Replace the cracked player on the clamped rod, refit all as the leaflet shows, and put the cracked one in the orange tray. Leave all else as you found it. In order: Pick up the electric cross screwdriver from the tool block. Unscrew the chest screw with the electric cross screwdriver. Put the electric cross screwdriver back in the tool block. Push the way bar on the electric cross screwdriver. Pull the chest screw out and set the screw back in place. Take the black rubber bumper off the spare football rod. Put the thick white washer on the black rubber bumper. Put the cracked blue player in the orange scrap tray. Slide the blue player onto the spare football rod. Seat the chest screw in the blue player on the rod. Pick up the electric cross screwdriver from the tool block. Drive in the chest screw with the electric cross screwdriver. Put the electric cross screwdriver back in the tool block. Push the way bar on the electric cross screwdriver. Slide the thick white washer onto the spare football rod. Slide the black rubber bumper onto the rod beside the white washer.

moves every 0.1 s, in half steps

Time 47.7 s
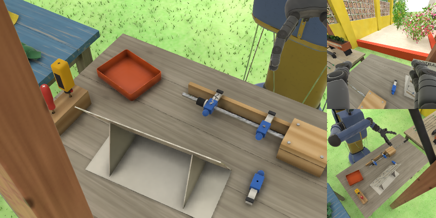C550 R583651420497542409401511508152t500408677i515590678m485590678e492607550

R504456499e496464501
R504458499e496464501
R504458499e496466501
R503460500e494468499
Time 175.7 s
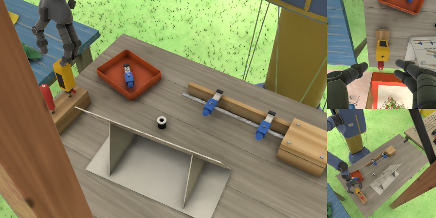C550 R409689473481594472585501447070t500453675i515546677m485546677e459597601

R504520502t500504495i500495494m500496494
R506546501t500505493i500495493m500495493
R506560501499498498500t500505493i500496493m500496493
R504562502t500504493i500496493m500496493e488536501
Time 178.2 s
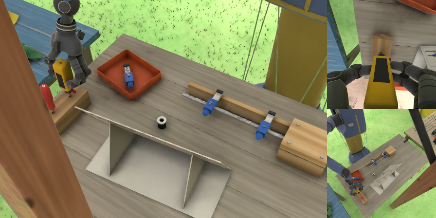C550 R410720473482594470586500449036t500469658i515528659m485528660e454612601

Rt500518492i500485494
Rt500518492m500485494
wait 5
R503492500
R503478500
R503460500
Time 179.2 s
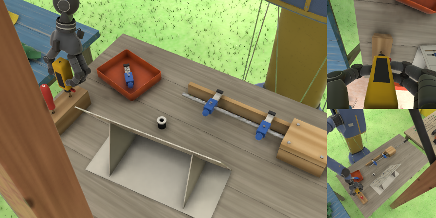C550 R410718473482594470586500449036t500469659i515528659m485527660e454611602

R504440502e506476498
R506428501e509468496
R506422501
R512428499
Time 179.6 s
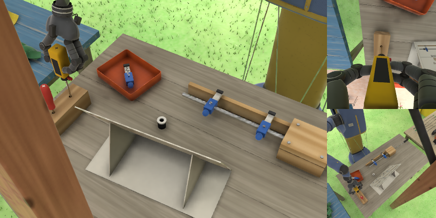C550 R411703473482594470586500449036t500469659i515528659m485527660e456604603

R542444496502500499500
R577464492
R597478489e506484501
R604486488499498498500e503490498
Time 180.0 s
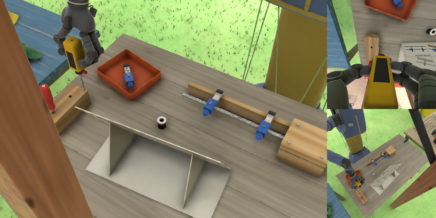C550 R428697472482594470586500449036t500469659i515528659m485527660e458599604

R607492492e502494493
R604494491e504494489
R607492489e505492484
R607490489502498499500e506492478
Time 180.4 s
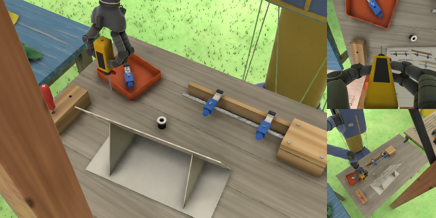C550 R451696470483594469586499449036t500469659i515528659m485527660e459596603

R607490489e506492475
R604492488500498497500e508492474
R604492488e508490471
R606494490e510490467
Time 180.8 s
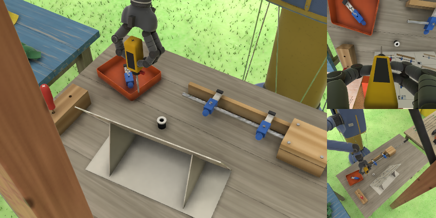C550 R474695467484594469587499450036t500469659i515528659m485527660e461593597

R607494489e512490463
R607492489500498497500e514488459
R606490490e516486458
R604490488e518488454
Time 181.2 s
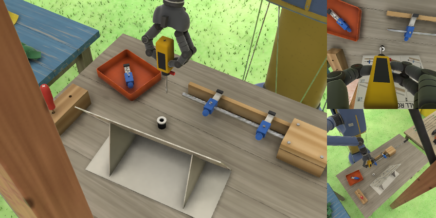C550 R497694465484594469587498451036t500469659i515528659m485527660e465589588

R604492488e520488450
R606492490e523486447
R606492490500498497500e527486447
R601494491e527488447
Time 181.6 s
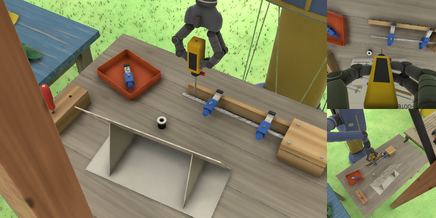C550 R520693463485594469587498451036t500469659i515528659m485527660e471585575

R582502493e522496453
R561510494e515504461
R533518497e505514476
R513520500e496518491
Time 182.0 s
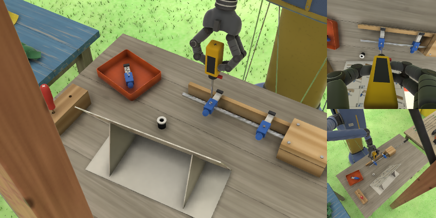C550 R530697462486594469587498451036t500469659i515528659m485527660e476584566

R503516500e493516498
R503506500
hold
hold
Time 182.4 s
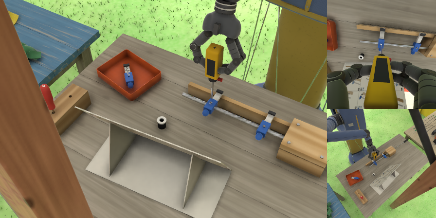C550 R531699462486594469587497452036t500469659i515528659m485527660e475585565

R503496500
hold
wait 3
R501496502
hold
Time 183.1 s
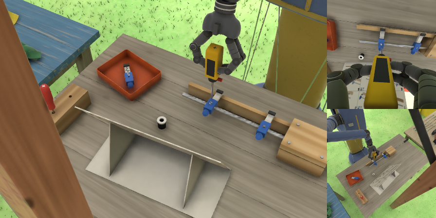C550 R530699462486594469587497452036t500469659i515528659m485527660e475586566

hold
hold
R504504502
R502510503
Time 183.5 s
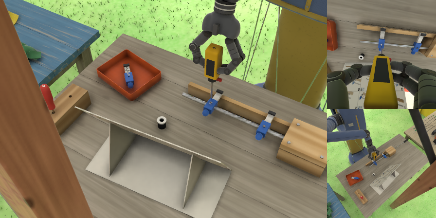C550 R530700462486594469587497452036t500469659i515528659m485527660e475586566

R501510502
R501508502
R503506500
R504504502
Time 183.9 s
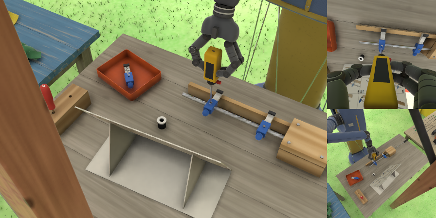C550 R530703462486594469587497451036t500469659i515528659m485527660e474588565

R506502501
R503502500
R503500500
hold
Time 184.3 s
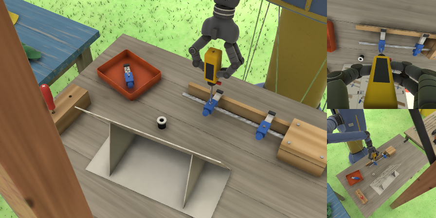C550 R530704463486594469587497452036t500469659i515528659m485527660e474589565

hold
R503504500
R503508500
hold
hold
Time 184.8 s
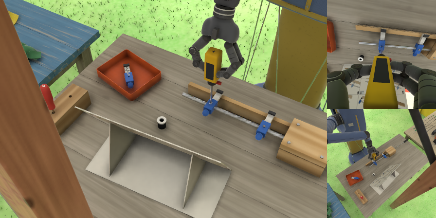C550 R530704463486594469587497452035t500469658i515528659m485527659e474589565

hold
hold
hold
hold
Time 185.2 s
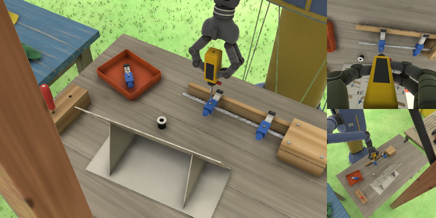C550 R530704463486594469587497452035t500469658i515528659m485527659e474589565

R503506500
hold
R503506500
hold
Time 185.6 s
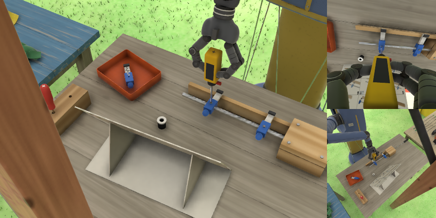C550 R530704463486594469587497452035t500469658i515528659m485527659e474589565

R503506500
hold
R503506500
hold
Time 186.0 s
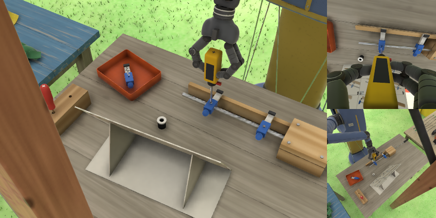C550 R530704463486594469587497452035t500469658i515528659m485527659e474589565

hold
hold
hold
hold
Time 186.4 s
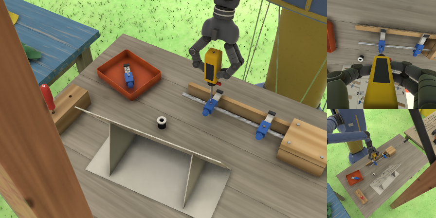C550 R530704463486594469587497452035t500469658i515528659m485527659e474589565

R503506500
hold
hold
hold
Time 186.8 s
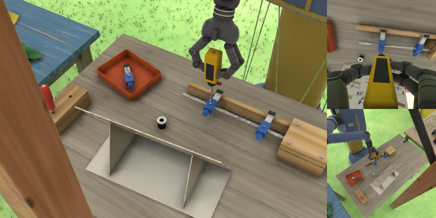C550 R530704463486594469587497452035t500469658i515528659m485527659e474589565

hold
hold
R503506500
hold
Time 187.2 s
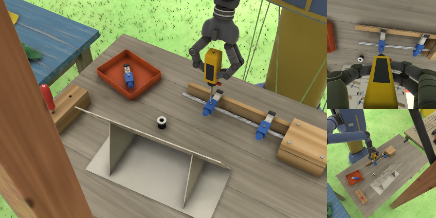C550 R530705463486594469587497452035t500469658i515528659m485527659e474589565

hold
hold
hold
hold
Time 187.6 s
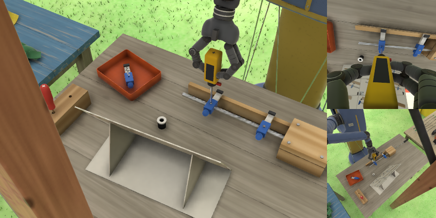C550 R530705463486594469587497452035t500469658i515528659m485527659e474590565

hold
hold
hold
hold
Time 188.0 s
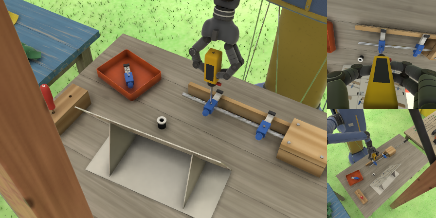C550 R530705463486594469587497452035t500469658i515528659m485527659e474590564

hold
hold
hold
hold
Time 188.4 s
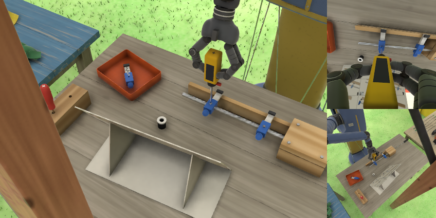C550 R530705463486594469587497452035t500469658i515528659m485527659e474590564

hold
R502504499
hold
hold
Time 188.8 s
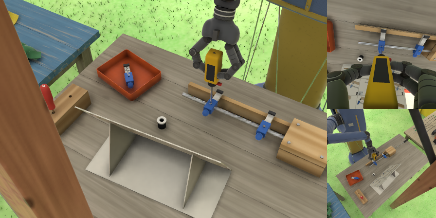C550 R530705463486594469588497453035t500470658i515527659m485528659e474590564

R500504500
hold
hold
hold
hold
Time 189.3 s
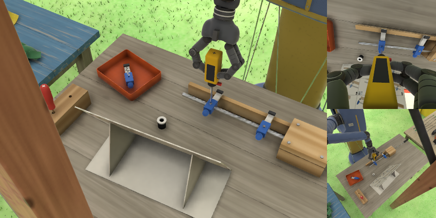C550 R530705463486594469588497453035t500470658i515527659m485528659e474590565

R500486500
R497470500
R478460501e496480528
R454452505
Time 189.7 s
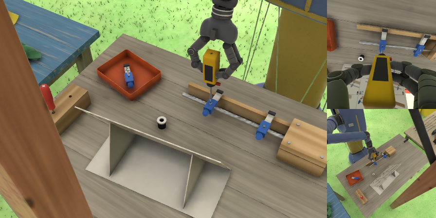C550 R528703462486594469588497453036t500470660i515528660m485528661e473588567

R428456512500504500500
R407484513
R396496509500504500500e469522559
R398498508e474518555
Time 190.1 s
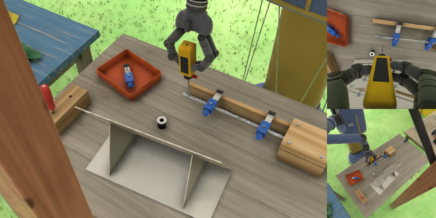C550 R508698465486594470587497451036t500470660i515528660m485528660e467589580

R400492508501504502500e476518554
R401492512e479518549
R401492512e481516547
R400490511498502501500e483518543
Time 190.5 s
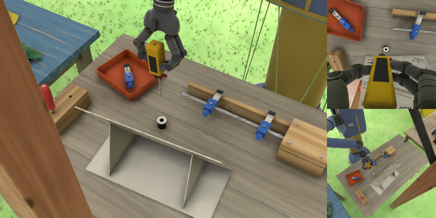C550 R485697466486595471586497450036t500470660i515528660m485528660e463592591

R400492511e485520537
R398494512501502502500e487516533
R400492511e489514526
R402492510500504503500e491514522
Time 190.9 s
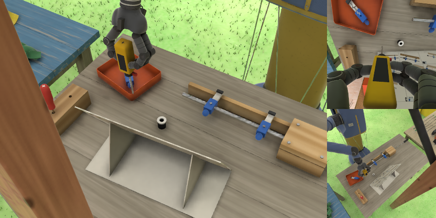C550 R461697469486595471586497449036t500470660i515528660m485528660e460595599

R400492511e492516519
R400490511e493514513
R398490512501502502500e493514508
R400492511501504502500e496514501
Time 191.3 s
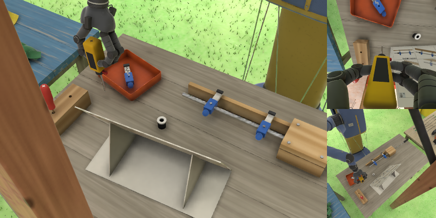C550 R438696471485595472585498447036t500470660i515528660m485528660e458597602

R402492510e498512497
R404492510500502503500e497512492
R417492510e497512490
R436494509500502503500e497512487
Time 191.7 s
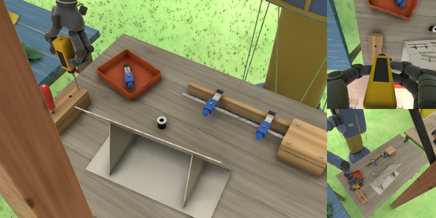C550 R416696473485595472584498446036t500470660i515528660m485528660e458599601

R464504505e496516488
R486512501e496516491
R500512500e497512492
R504504499
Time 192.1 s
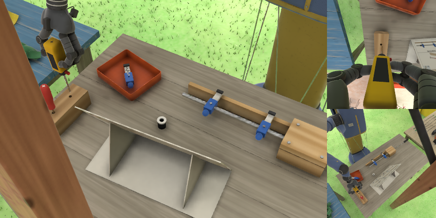C550 R410699473484595472584498445036t500470660i515528660m485528660e458601600

R506498501
hold
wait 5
R504494499
hold
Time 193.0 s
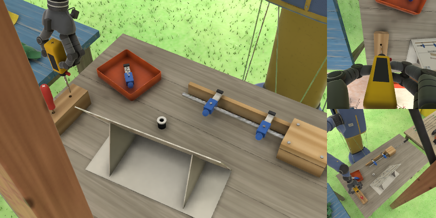C550 R410699473483595472584499445036t500470660i515528660m485528660e457601601

hold
hold
R502508503500498503500
R499520506501496504500
R499524506
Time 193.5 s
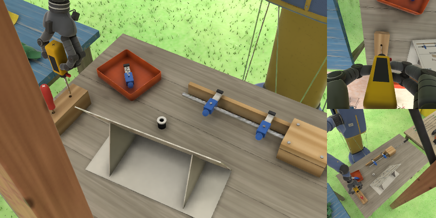C550 R410702473482594472585500447036t500470660i515528660m485528660e457602601

R502524503
R504530502
R503536500498500501500
R504546502e492530493
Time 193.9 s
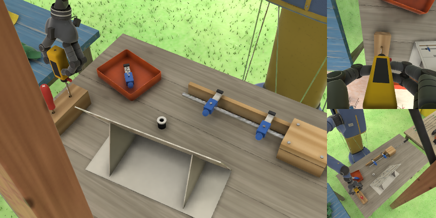C550 R410707473482594471585500447035t500469658i515527659m485527659e456606601

R502566503e493534488
R500578503e492540486
R498542497e494526495
R505508504
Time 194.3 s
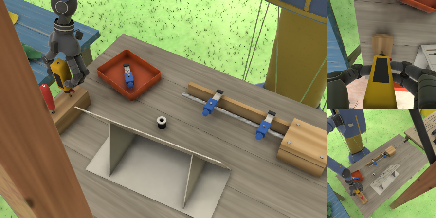C550 R409720473482594472585500447035t500469658i515528659m485527659e455611599

hold
hold
hold
R502496499t500514494i500488496m500489496
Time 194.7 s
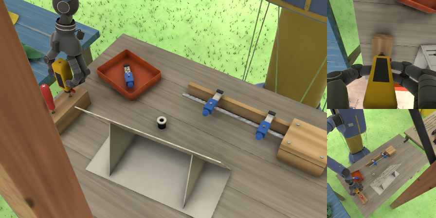C550 R410720474482594472585500447036t500469658i515528659m485527659e455611600

Rt500505498i500496499m500496499
Rt500499500i500501500m500501500
Rt500498500i500502500m500502500
Rt500497500i500503500m500503500
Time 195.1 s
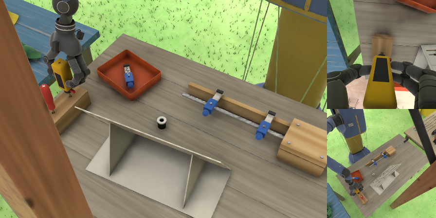C550 R410720474482594472585500447040t500467659i515530660m485530660e455611600

Rt500496500i500504500m500504500
Rt500493506i500512511m500512511
Rt500489514i500513516m500511515
Rt500491515i500509513
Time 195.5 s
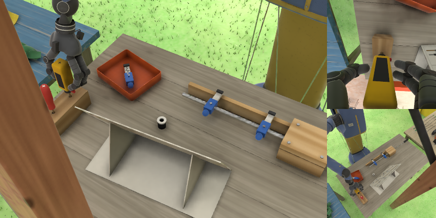C550 R410720474482594472585500447064t500457669i515543673m485542672e455611600

Rt500495509i500504507m500505507
Rt500497504i500501502m500503503
hold
Rt500501499
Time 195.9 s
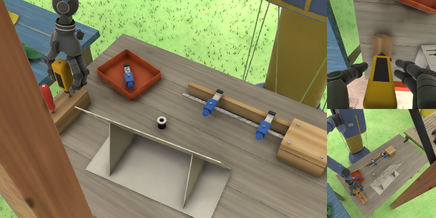C550 R410720474482594472585500447071t500452676i515545676m485546677e455611600

Rt500501499
hold
Rt500499500
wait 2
R504498502
R506508505494500505500
R509518508486500508500
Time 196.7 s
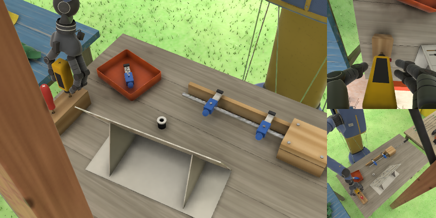C550 R410721474481593470585500447070t500453675i515545676m485546677e454612602

R513528513483500511500
R514530515481500512500
R514528515481498512500
R511520512484498509500
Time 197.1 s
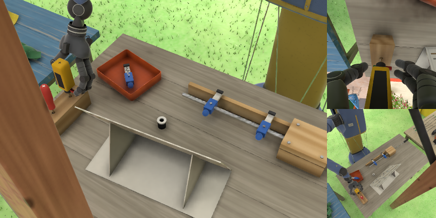C550 R412728476473587458585501447070t500453675i515545676m485546677e451619615

R503512510489500506500
R493506510494500502500
R488500511e499506516
R487496510e500500507
